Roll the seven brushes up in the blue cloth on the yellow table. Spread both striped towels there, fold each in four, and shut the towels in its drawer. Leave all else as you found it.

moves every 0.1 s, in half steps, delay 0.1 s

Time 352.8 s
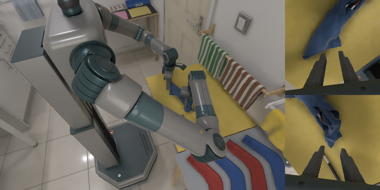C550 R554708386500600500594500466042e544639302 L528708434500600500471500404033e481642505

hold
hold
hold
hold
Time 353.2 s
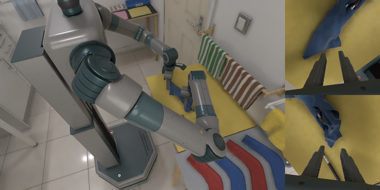C550 R554708386500600500594500466042e544639302 L528708434500600500471500404033e481642505

hold
R498500499500500500503 L500500500
R498506499500496500500 L501506498
R498516499500490500493 L502516494500500500503
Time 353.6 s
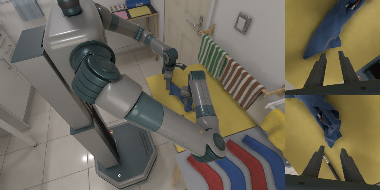C550 R554708386500600500594500466045e544639302 L528708434500600500471500404033e481642505

R498526499500482500500 L505526489
R499534498501476498500 L507534483500500500495
R499540498501472498500 L509538484
R499540498500470500496 L507540483e506512481
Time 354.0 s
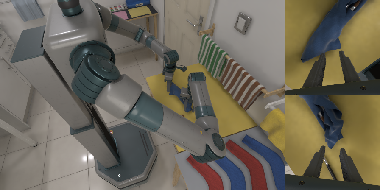C550 R554711386500600500596500473038e543639303 L529711433499600500471500404030e482643503

R499538498500474500500 L505538489501500498500
R500530500500478500500 L502532492
R498520499 L501522496
hold
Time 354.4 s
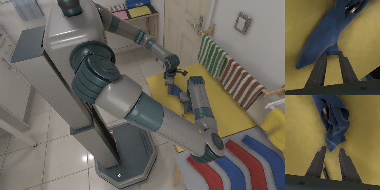C550 R554717386500600500599500487034e543640303 L530718431500600501471500404030e482645501

hold
hold
hold
hold
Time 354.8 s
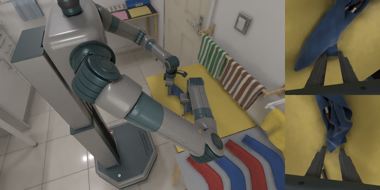C550 R554719386500600500600500490034e543640303 L530719431500600501471501404030e482646500

hold
R500500500 L498502499
R500502500 L498504499
R498504499 L498508499
